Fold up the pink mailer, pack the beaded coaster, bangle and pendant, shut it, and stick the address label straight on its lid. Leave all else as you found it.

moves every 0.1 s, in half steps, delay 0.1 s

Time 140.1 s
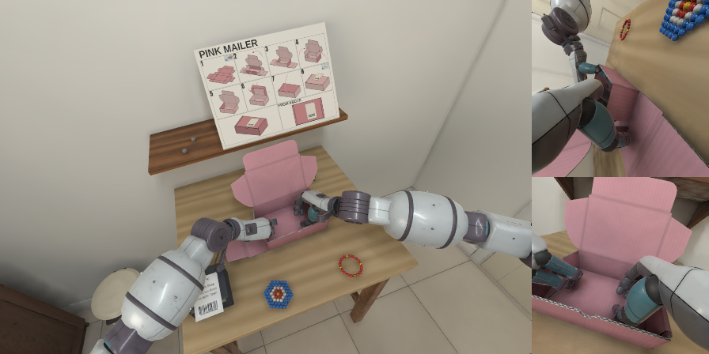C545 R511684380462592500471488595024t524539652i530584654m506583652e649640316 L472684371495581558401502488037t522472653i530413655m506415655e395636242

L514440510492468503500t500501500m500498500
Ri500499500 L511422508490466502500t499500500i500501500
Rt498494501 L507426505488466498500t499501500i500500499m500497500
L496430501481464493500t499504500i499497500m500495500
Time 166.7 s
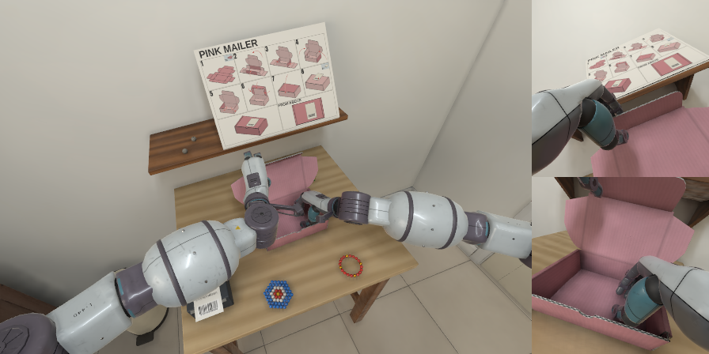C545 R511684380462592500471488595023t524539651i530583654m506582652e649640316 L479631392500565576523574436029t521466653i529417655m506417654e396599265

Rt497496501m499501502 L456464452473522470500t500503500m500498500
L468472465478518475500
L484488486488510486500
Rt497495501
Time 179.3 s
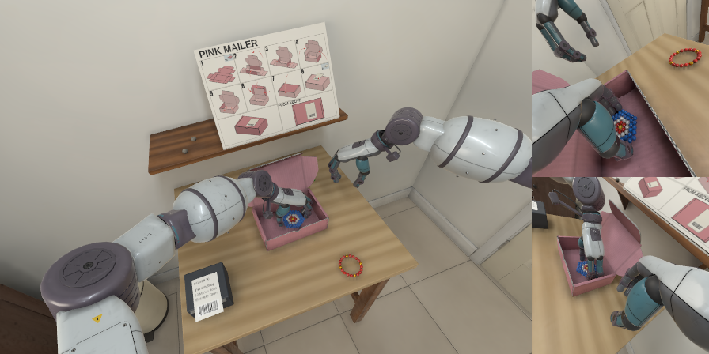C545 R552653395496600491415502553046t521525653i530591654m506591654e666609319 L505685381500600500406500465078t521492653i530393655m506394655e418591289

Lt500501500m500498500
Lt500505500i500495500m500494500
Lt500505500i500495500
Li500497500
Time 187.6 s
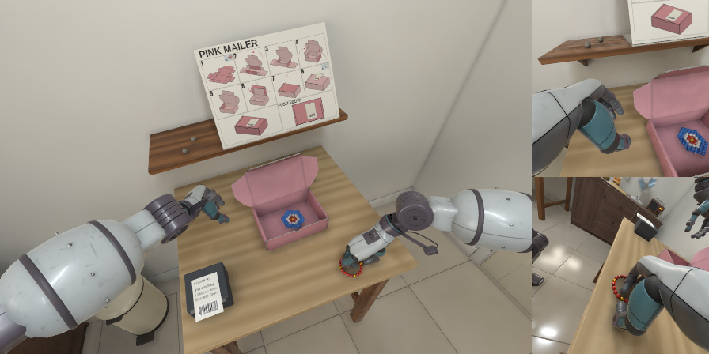C545 R552691337499600499401499485006t524539633i526578634m508554593e680618301 L447648367540590518541500409046t522476653i530409655m506409654e380569236

Rt500502500i500496501
Ri500496501
Rt500503500
Rt500503500i500496501
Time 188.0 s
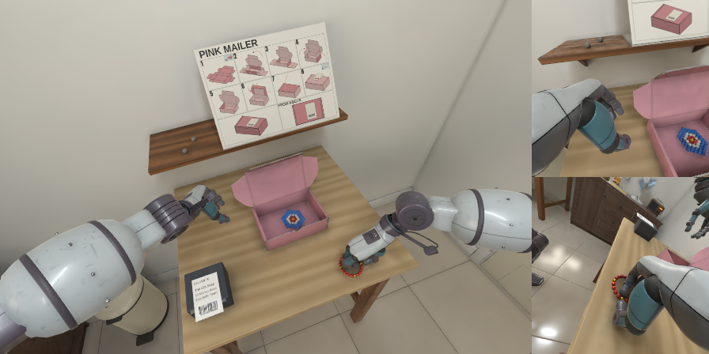C545 R552691337499600499401499485002t524541633i527573634m508554593e680618301 L447648368540590518541500409046t522476653i530409655m506409654e380569236

Rt500504500i500496501
Rt500499500i500499501
Rt500500499m500500499
Rt500503498i500499499m500500496
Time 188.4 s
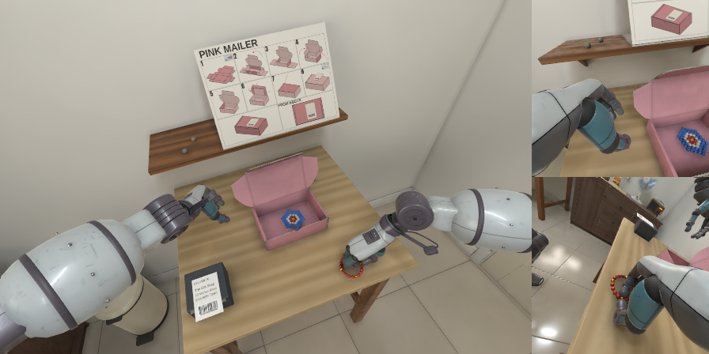C545 R552690337499600499401499485000t524543633i527570635m508554593e680618301 L447648367540590518541500409046t522476653i530409655m506409654e380569236

Rt501505498i501497499
Rm500500496
Rt501504499i501496499m500500496
Rt501504499m500500496
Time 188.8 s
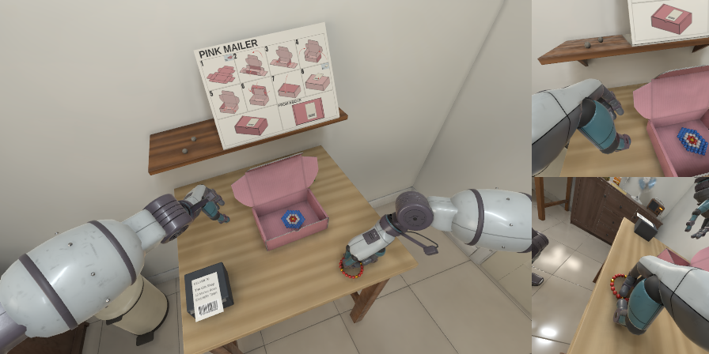C545 R552691337499600499401499485000t524544632i528570634m508554589e680618301 L447648368540590518541500409046t522476653i530409655m506409654e380569236

Ri500496499m500500496
Rm500500496
R502492500m500500496
R502472502
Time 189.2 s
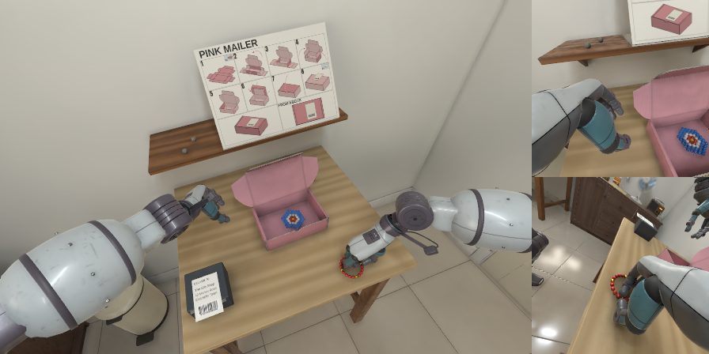C545 R552691337499600499401499485000t524544632i527570634m508554584e680618301 L447648368540590518541500409046t522476653i530409655m506409654e380569236

R500442502t501505498i501495498m500500497e507472505
R500414502500496500500
R501412520500494500500m500501498
R500434551
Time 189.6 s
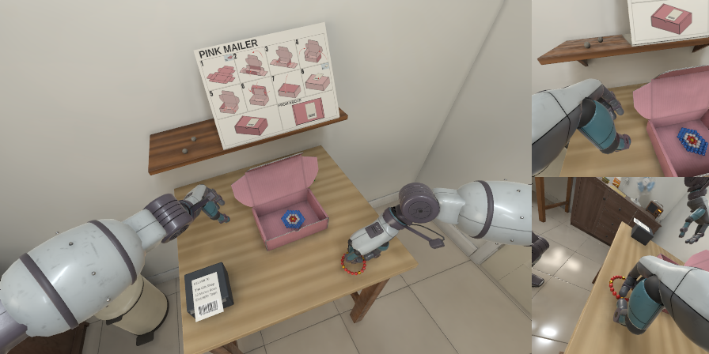C545 R553680337499600500401499484000t524544632i527570635m508554580e682613302 L447648368540590518541500409046t522476653i530409655m506409654e380569236

R499460581500496498500
R498474602500496498500
R499480609500496500500e456506543
R499480609500496500500e456504543
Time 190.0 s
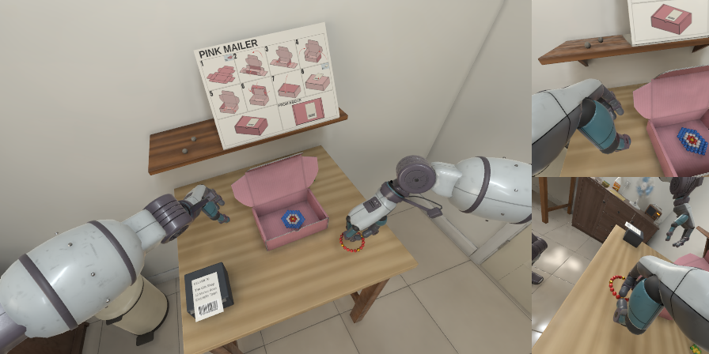C545 R553669352500600500402500481000t524544632i527570635m508555579e676613308 L447648368540590518541500409046t522476653i530409655m506409654e380569236

R499480608e451504546
R499480608500498498500e446506545
R496480606502498500500e442504546
R489482599502498500500e440502546
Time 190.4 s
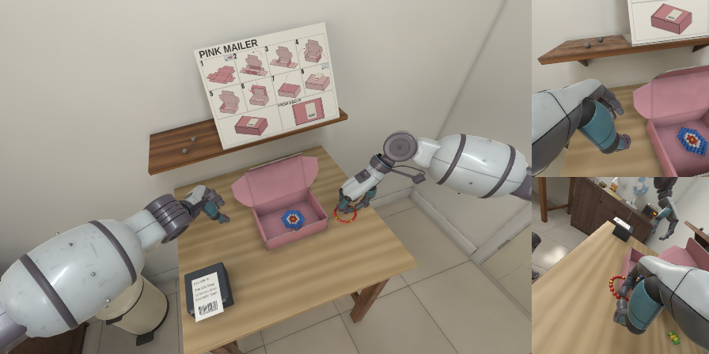C545 R553665375499600499402499478000t524544632i527570635m508555579e666614317 L447648368540590518541500409046t522476653i530409655m506409654e380569236

R466488566502496498500
R428492519
R399496486502498500500 L500498500
R390498473502498500500e438510532
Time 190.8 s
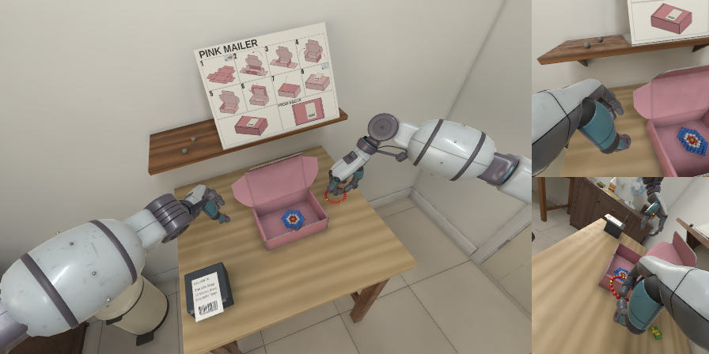C545 R545662389499600499403499476000t524544632i527570635m508555579e653616326 L447649368540590518541500409046t522476653i530409655m506409654e380569236

R392498472502496500500e436504532
R393498474502496500500e432506531
R393500474e428508530
R391498475502496502500e425508528
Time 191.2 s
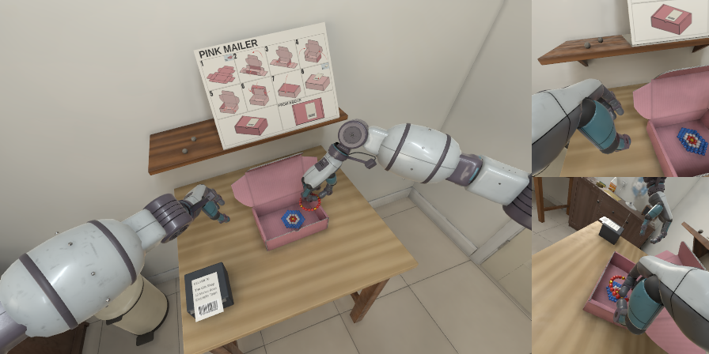C545 R522661383500600499404500474000t524544632i527570635m508555579e639618333 L447648368540590518541500409046t522476653i530409655m506409654e380569236

R397504474e427510524
R407518474e432516517
R424534480e443520509
R443554483e456528501
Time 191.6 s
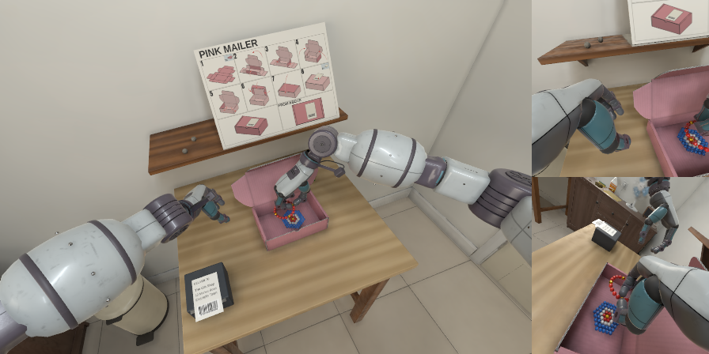C545 R500662378500600500404500472000t524544632i527570635m508555579e623620338 L447648368540590518541500409046t522476653i530409655m506409654e380569236

R466568487e471532496
R485578494e486536490
R498574498e496534488
R502564500e500530488
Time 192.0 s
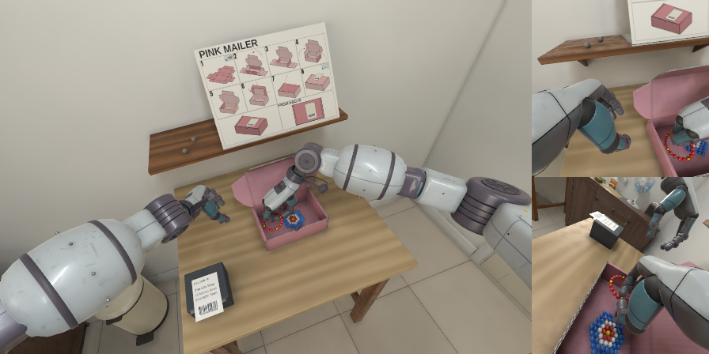C545 R492676375500600500404500472000t524544632i527570635m508555579e616626337 L447649368540590518541500409046t522476653i530409655m506409654e380569236

R502550500e497522492
R500538498
R500524500500498500500
R500512500
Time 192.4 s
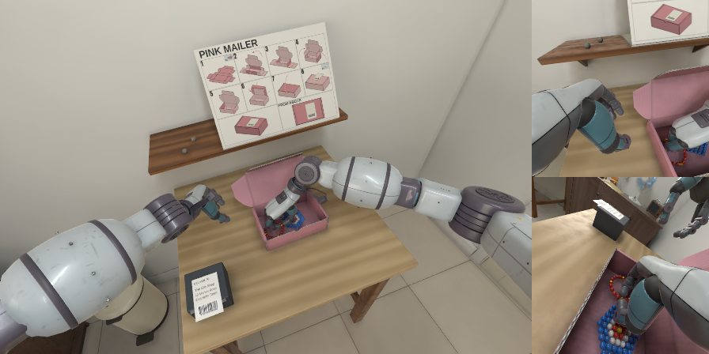C545 R492687375499600500404499472000t524544632i527570635m508555579e616631335 L447648368540590518541500409046t522476653i530409655m506409654e380569236

R500510500500500500500
Rt501504500i501495497m500501499
hold
R500502502
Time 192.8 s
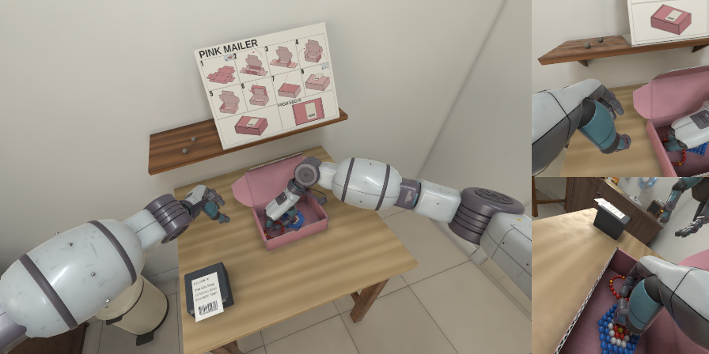C545 R492687375499600500404500471000t524545632i527570635m508556579e615631335 L447648368540590518541500409046t522476653i530409655m506409654e380569236

hold
hold
hold
R500500500
hold
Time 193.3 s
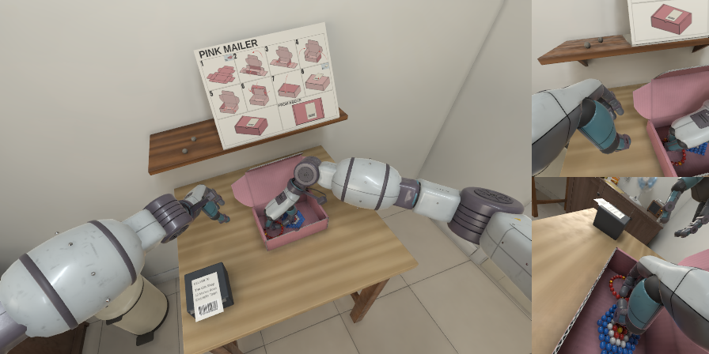C545 R492687375499600500404500471000t524545632i528570635m508556578e615631335 L447648368540590518541500409046t522476653i530409655m506409654e380569236

hold
hold
hold
Rt501502500i501497499
Rt501500500i500499500
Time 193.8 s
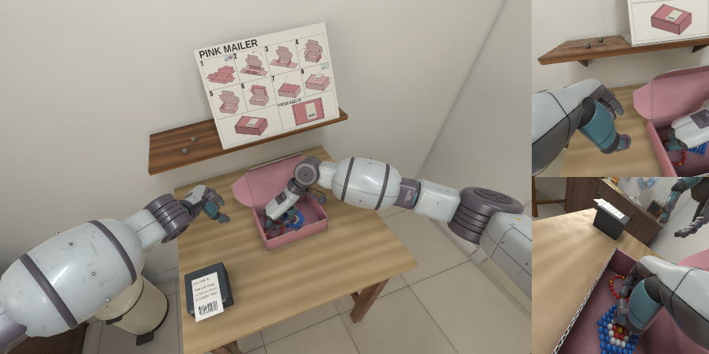C545 R492687375499600500404499471000t524545633i528570635m508556578e615631335 L447648368540590518541500409046t522476653i530409655m506409654e380569236

Rt500499500i500501500
hold
Rt500498500i500501499
Ri500501499
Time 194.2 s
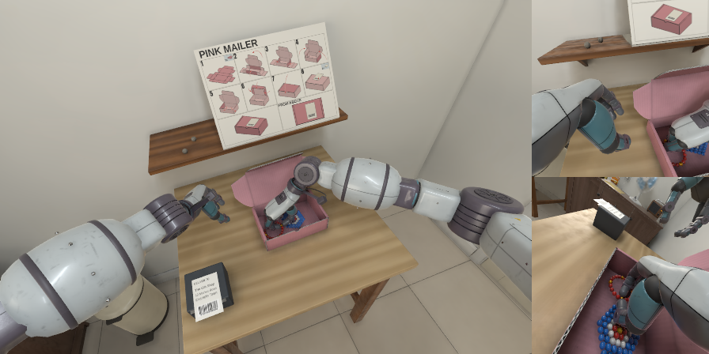C545 R492687375499600500404500471000t524544633i528571635m508556578e615631335 L447648368540590518541500409046t522476653i530409655m506409654e380569236

Rt500494501i499506500m500500501
Rt500493500m500499506
Rt500493501m500500507
Rt500495501m500500507
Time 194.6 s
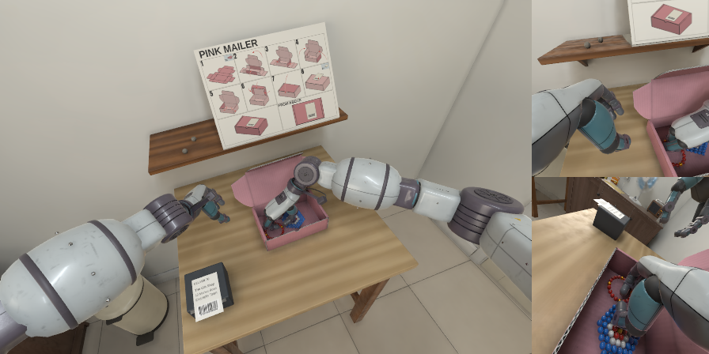C545 R492687375499600500404499471007t524538632i527577635m508555582e615631335 L447648368540590518541500409046t522476653i530409655m506409654e380569236

R500490500m500500507
R502470500m500499506
R504442497t500501500m500499505
R508416497t500503500m500499503
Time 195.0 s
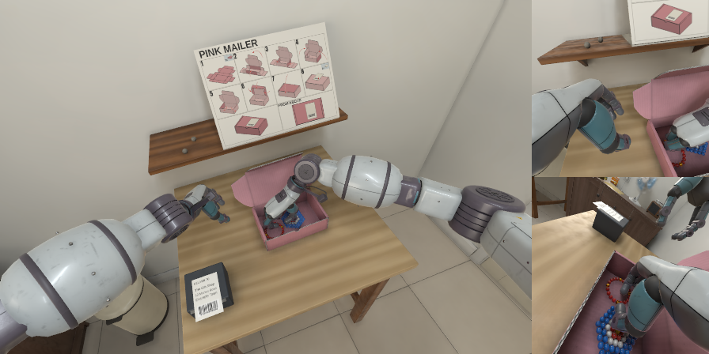C545 R492683375500600500404500471011t524535633i527577635m508555590e616630336 L447648368540590518541500409046t522476653i530409655m506409654e380569236

R514408500500502500500e518456513
R526414508500506500500t500503500m500500501
R544432525498514500500
R565454540498520498500t500501500
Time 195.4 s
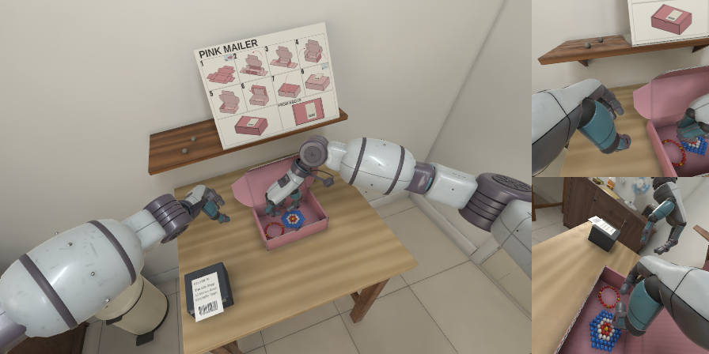C545 R496665376499600501403499474007t524538633i527577635m508554593e620622338 L447648368540590518541500409046t522476653i530409655m506409654e380569236

R563476541498520498500
R534490521
hold
hold
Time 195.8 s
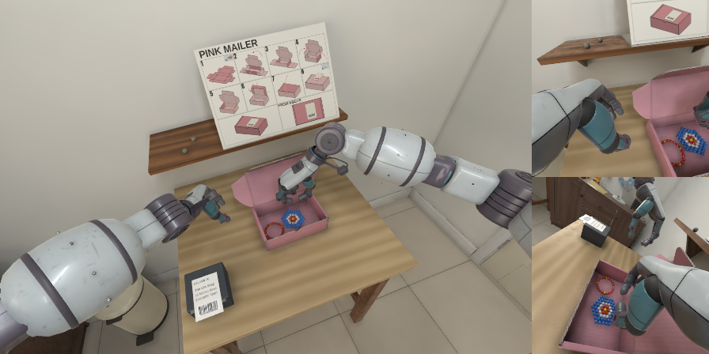C545 R506660382499600499401499485006t524539633i527577635m508554593e629619336 L447648368540590518541500409046t522476653i530409655m506409654e380569236

hold
hold
R547500513500510500500t500498500i499503500e541490488
R589502524502518500500i499502500e577486474
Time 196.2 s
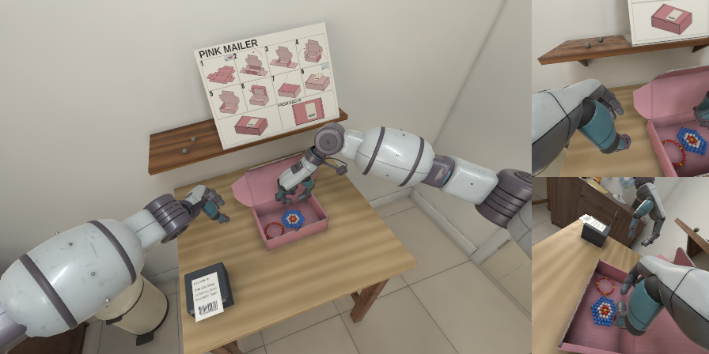C545 R506660382500600499401500485007t524539633i527577635m508554593e628619336 L447648368540590518541500409046t522476653i530409655m506409654e380569236

R612500531502522502500t500495500i499504500e592488465
R610504529500522502500t500498500i500501500e585492462
R609508535500524500500t500496500i499504500e581490461
R604514542502524502500t500499500i500502500e574492458
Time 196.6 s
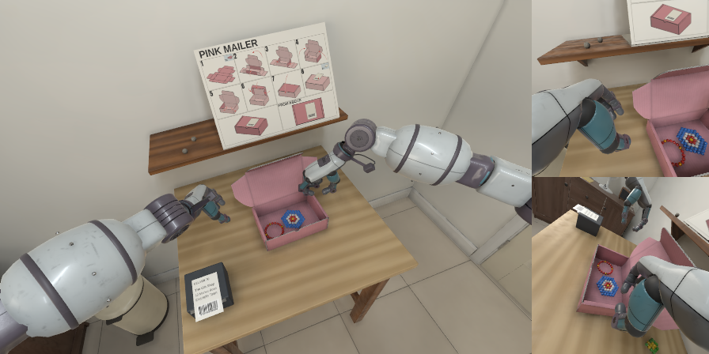C545 R529660389499600500400499502012t524535633i526581635m508554593e646616330 L447648368540590518541500409046t522476653i530409655m506409654e380569236

R603526553507526505500t500495500i499505500e570496457
R603534563509528507500t500498500i500501500e562502456
R596546568511528506500t500495500i499504500e547506464
R579546575511524506500t500494500i499506500e528508475
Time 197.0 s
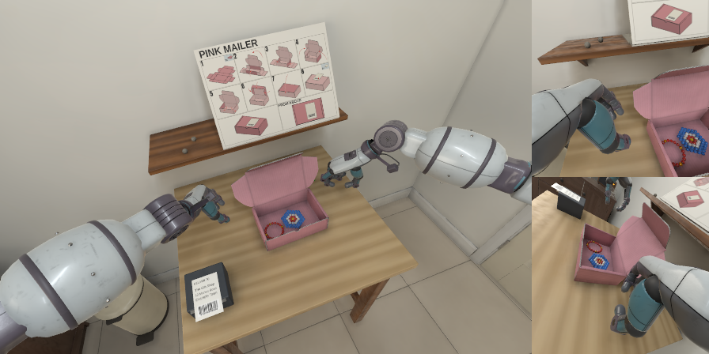C545 R550666401496600505402495521017t524532633i525585635m508554593e660616321 L447648368540590518541500409046t522476653i530409655m506409654e380569236

R542552585513518504500t500493501i499507500
R505554594512514502500t500495500
R480554592512510502500
R471550586511508502500
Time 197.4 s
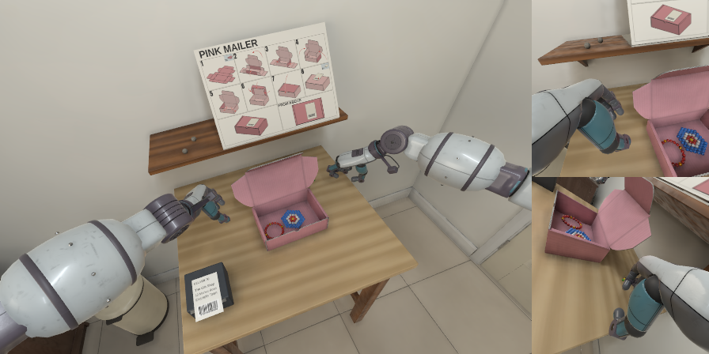C545 R557677420494599513406490533028t524524634i524592635m508554593e660620320 L447648368540590518541500409046t522476653i530409655m506409654e380569236

R454536566508504501500e433520535
R435520551
R424512542506500499500
R423512538506498497500
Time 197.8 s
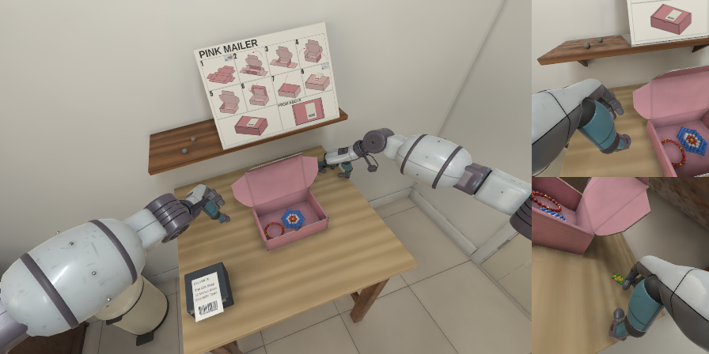C545 R548684433493598517407487535029t524524633i524592635m508554593e645625327 L447648368540590518541500409046t522476653i530409655m506409654e380569236

R433510527
R443502511
R450500502
R455500499
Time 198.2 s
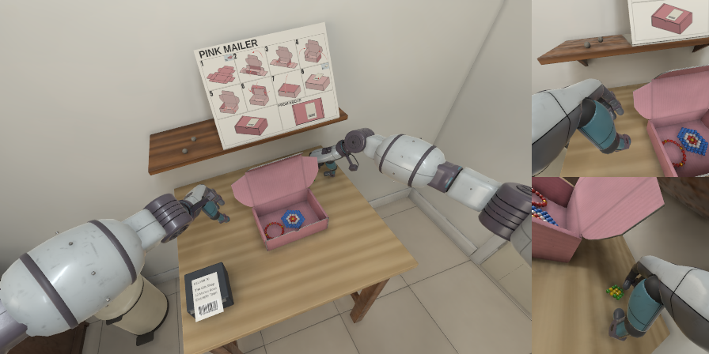C545 R535685438494598519407488534029t524524633i524592635m508554593e632626332 L447649368540590518541500409046t522476653i530409655m506409654e380569236

R469500499
hold
R498500500
hold
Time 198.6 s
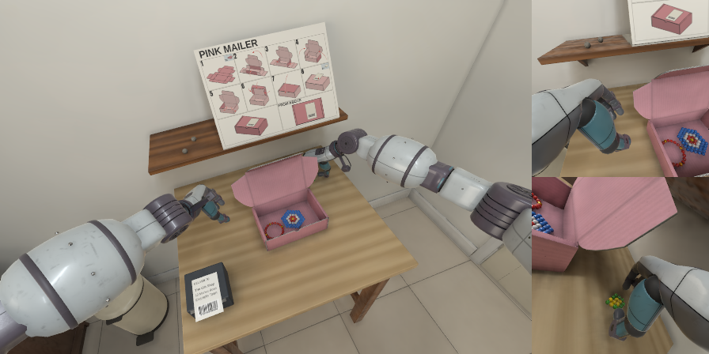C545 R529685438494598519407488534029t524524633i524592635m508554593e628627334 L447648368540590518541500409046t522476653i530409655m506409654e380569236

R500502500
R498512500497496494500e487492508
R496524501494494489500
R496528503496494486500
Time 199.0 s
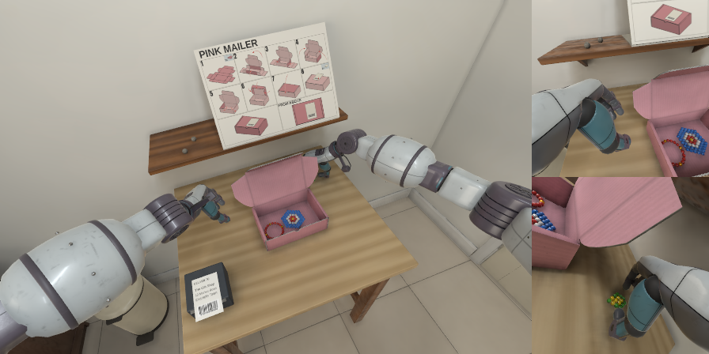C545 R530687438496598518406491532029t524524633i524592635m508554593e627627334 L447648368540590518541500409046t522476653i530409655m506409654e380569236

R500526500496494490500
R500516500499496494500
hold
hold
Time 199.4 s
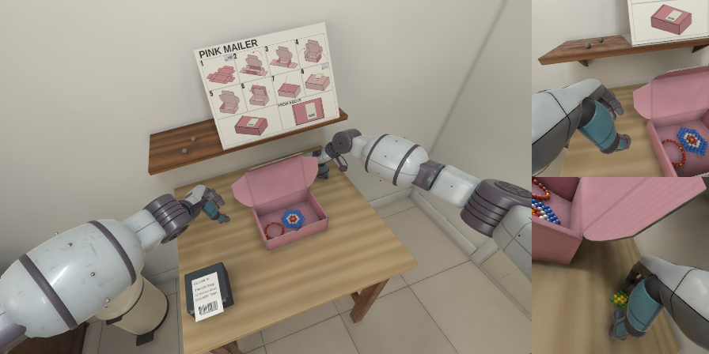C545 R529690438501599516404496529028t524524633i525592634m508554593e622626336 L447648367540590518541500409046t522476653i530409655m506409654e380569236

hold
R502510500
Rt500501501i500499501
Rt500504501i500496501
hold
R502510500t500505500i500495500
Ri500495500
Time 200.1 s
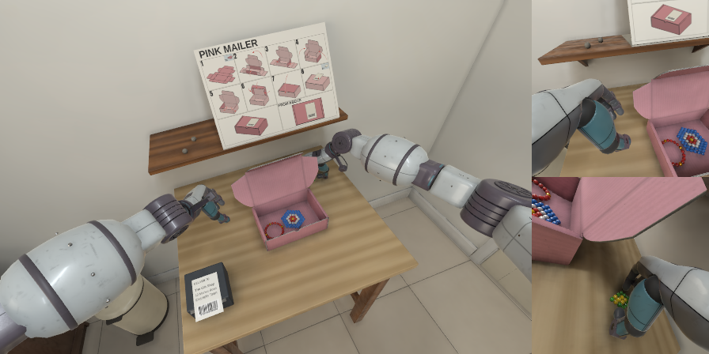C545 R529690438501599516404497529025t524527633i525590635m508554593e622626336 L447648367540590518541500409046t522476653i530409655m506409654e380569236

Rt500503500
Ri500496501
Rt500502500i500496501
Rt501501500i500500501
Rt501500500i500499500
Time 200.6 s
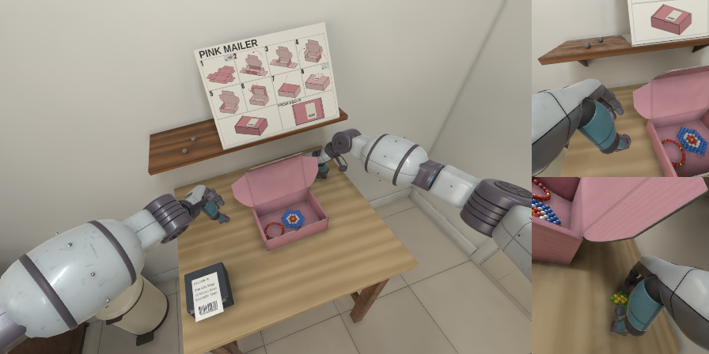C545 R529690438501599516404497529019t524531633i525585635m508554593e622626336 L447648367540590518541500409046t522476653i530409655m506409654e380569236

Rt501502499i501497499m500500497
Rt501503499i501495499m500499496
hold
Rt500504499i500495499m500500496
Rm500500496
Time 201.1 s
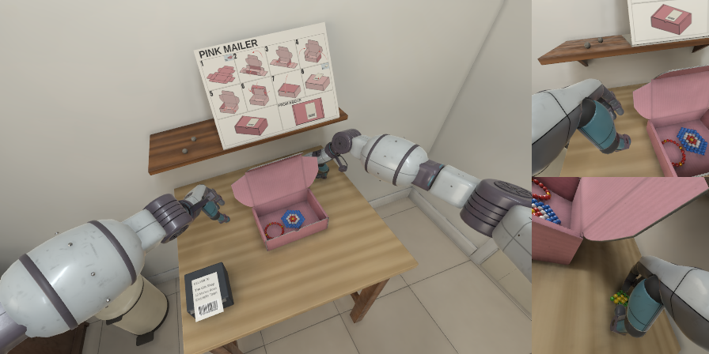C545 R529690438501599516404497529017t524531633i526584634m508554589e622626336 L447648368540590518541500409046t522476653i530409655m506409654e380569236

Rm500500496
Rm500500496
R502506500500500500500
R504494499501502504500m500500496
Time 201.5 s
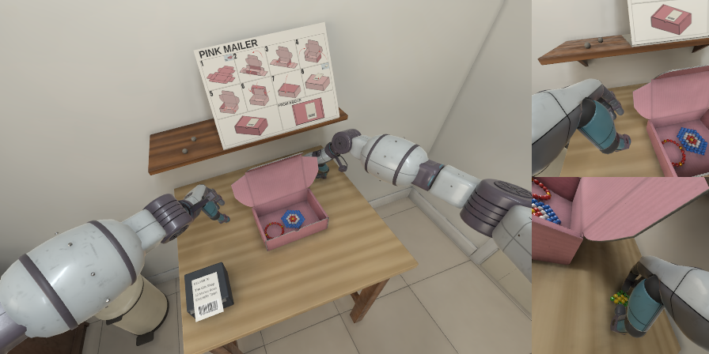C545 R529690438502599516404497529017t524532632i526584634m508554584e622626336 L447648368540590518541500409046t522476653i530409655m506409654e380569236

R512482498502504510500
R536476498504506512500m500501497
R562478494504506510500t500502499i500496499
R582480481501504508500t500503499m500502498e584492469
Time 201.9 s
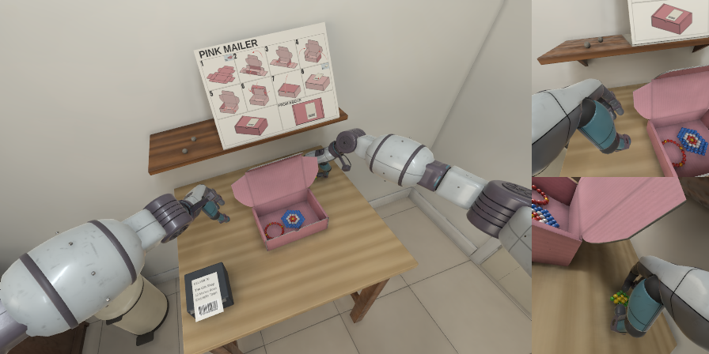C545 R532687438497598517405492531017t524532633i526584634m509554580e628626334 L447649368540590518541500409046t522476653i530409655m506409654e380569236

R587480462t500501500i500497500m500501499
R589480449496498501500m500500501
R581476439494494499500t500502499i500496499m500500501
R555462425491488497500t500503499i501495498
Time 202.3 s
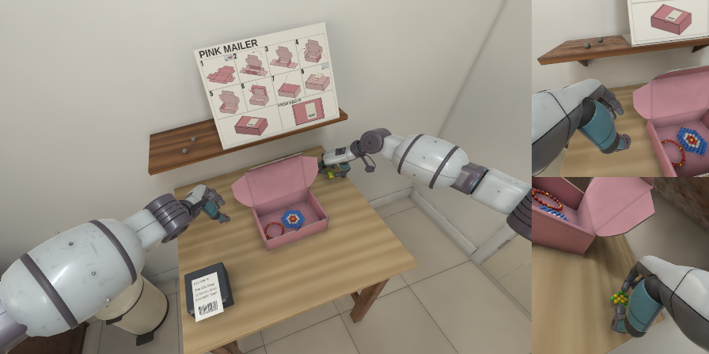C545 R550683431494598518406489533018t524532633i525585635m508556579e646624327 L447648368540590518541500409046t522476653i530409655m506409654e380569236

R527450413489482498500t500504499m500500499e560468472
R512444407487480496500i501495498
R504444408487478496500t501505498i501494498
R471452420487472494500
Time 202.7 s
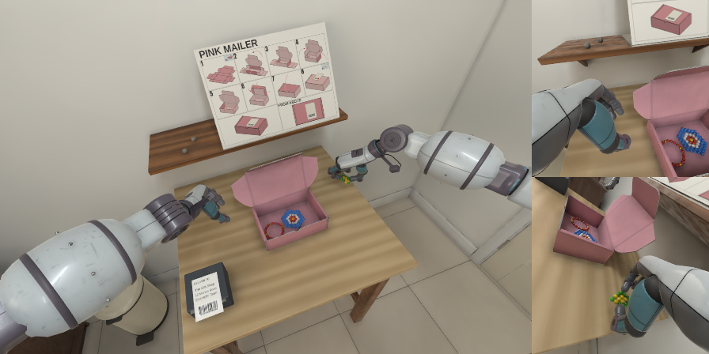C545 R558673413495599512403492523018t524532633i526584635m508556579e661618320 L447648368540590518541500409046t522476653i530409655m506409654e380569236

R437460435487468494500
R414464443487464494500e444494543
R406468446489464494500e434494547
R399476453493468495500e426500546
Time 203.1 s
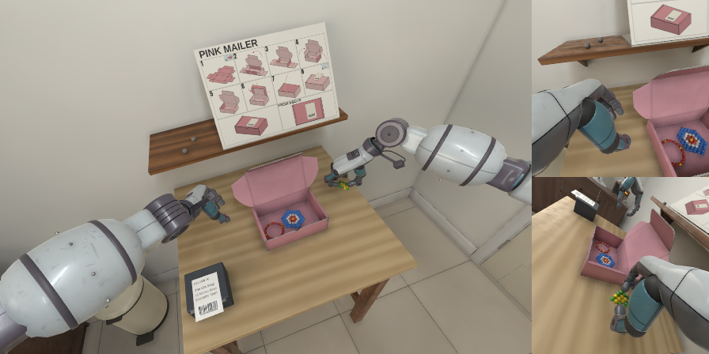C545 R548665398497600504400497502017t524532633i526584635m508556579e658616323 L447648368540590518541500409046t522476653i530409655m506409654e380569236

R396486458495474497500e422508543
R395494464496478499500t500504499i501495499e417510541
R394500468498480498500t500502499i501497499e419510537
R396510470498482500500i500497500m500500502e420512531
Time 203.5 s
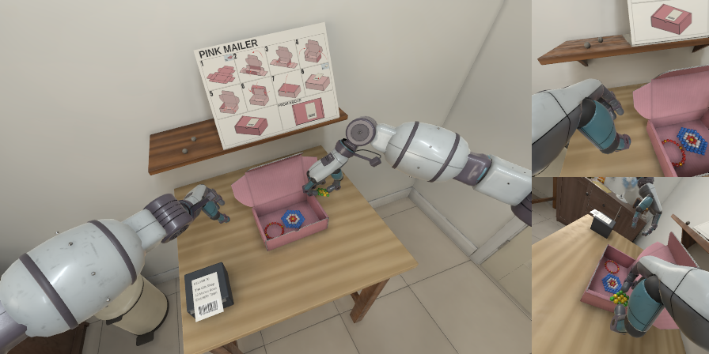C545 R527661389499600501402500482017t524532633i526584635m508556579e642617331 L447648368540590518541500409046t522476653i530409655m506409654e380569236

R403518473500486500500m500499503
R421536476m500499504
R440554479t500501500
R468570487500500502500t500502499i501496498
